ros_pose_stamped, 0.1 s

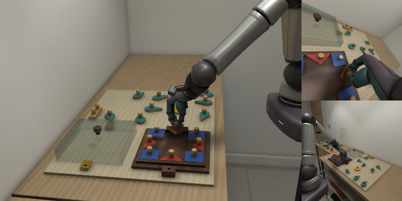R 531 71 76, 0 -1 -100, 51 -86 1, 10, tips 16 32 124, 24 57 125, 7 57 126, -10 42 56, -22 42 51. Base. Camera 684 1126 626, -6 -92 -40, -100 8 -4
pose: {position: {x: 0.5307, y: 0.0708, z: 0.0760}, orientation: {x: 0.964, y: 0.267, z: 0.000, w: 0.003}}
gripper: {position: 0.0095}
thumb: {thumb_x: 0.0156, thumb_y: 0.0324, thumb_z: 0.1242}
index: {index_x: 0.0241, index_y: 0.0570, index_z: 0.1253}
middle: {middle_x: 0.0067, middle_y: 0.0569, middle_z: 0.1259}
ring: {ring_x: -0.0103, ring_y: 0.0419, ring_z: 0.0564}
little: {little_x: -0.0219, little_y: 0.0418, little_z: 0.0509}
base: {forward: 0.0000, left: 0.0000, turn_left: 0.000}

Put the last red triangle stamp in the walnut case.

pose: {position: {x: 0.5314, y: 0.0714, z: 0.0754}, orientation: {x: 0.969, y: 0.246, z: -0.005, w: 0.012}}
gripper: {position: 0.0000}
thumb: {thumb_x: 0.0163, thumb_y: 0.0437, thumb_z: 0.1211}
index: {index_x: 0.0228, index_y: 0.0514, index_z: 0.1234}
middle: {middle_x: 0.0062, middle_y: 0.0506, middle_z: 0.1233}
ring: {ring_x: -0.0105, ring_y: 0.0421, ring_z: 0.0562}
little: {little_x: -0.0215, little_y: 0.0418, little_z: 0.0508}
base: {forward: -0.0001, left: 0.0000, turn_left: 0.000}
